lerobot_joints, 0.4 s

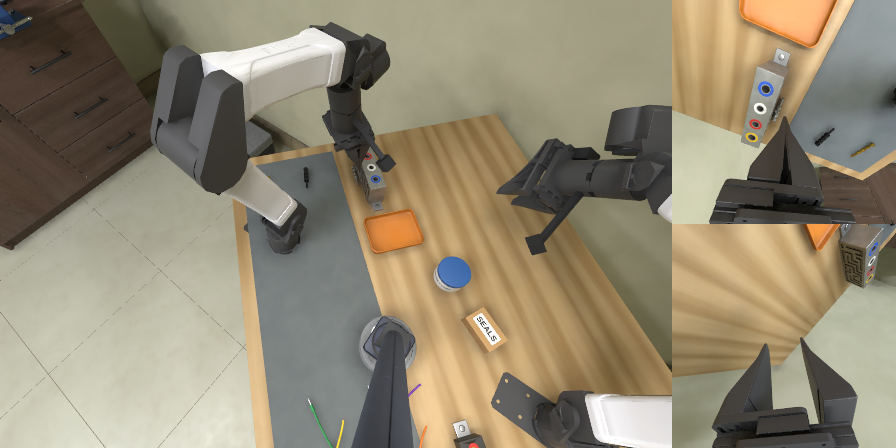R joints 29 1 110 32 70 25, 352 -47 927, 31 57 -76, -28 82 50, 41. L joints 5 -19 124 66 89 63, 260 243 905, 14 -3 -99, -84 53 -14, 0. Camera -108 37 1426, 38 27 -88, 58 -81 0
{"right_j1.pos": 29.5, "right_j2.pos": 1.4, "right_j3.pos": 110.2, "right_j4.pos": 32.1, "right_j5.pos": 69.8, "right_j6.pos": 25.1, "right_grip.pos": 55, "left_j1.pos": 4.5, "left_j2.pos": -18.6, "left_j3.pos": 123.8, "left_j4.pos": 66.4, "left_j5.pos": 89.2, "left_j6.pos": 62.5, "left_grip.pos": 0}

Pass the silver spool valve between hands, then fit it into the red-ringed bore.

{"right_j1.pos": 29.5, "right_j2.pos": 1.4, "right_j3.pos": 110.2, "right_j4.pos": 32.1, "right_j5.pos": 69.8, "right_j6.pos": 25.1, "right_grip.pos": 55, "left_j1.pos": 0.9, "left_j2.pos": -19.2, "left_j3.pos": 127.5, "left_j4.pos": 63.0, "left_j5.pos": 87.0, "left_j6.pos": 58.5, "left_grip.pos": 20}
